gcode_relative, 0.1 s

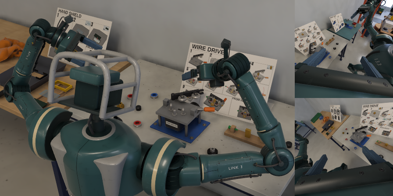R 346 -203 485, 44 69 -58, 71 -66 -25, 110. L 305 190 502, 26 -84 -49, -96 -26 -6, 110. Base. Camera -843 -683 1268, 72 42 -56, 47 -88 -6

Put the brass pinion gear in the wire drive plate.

M100 (base) 24.8 2.2 0.8
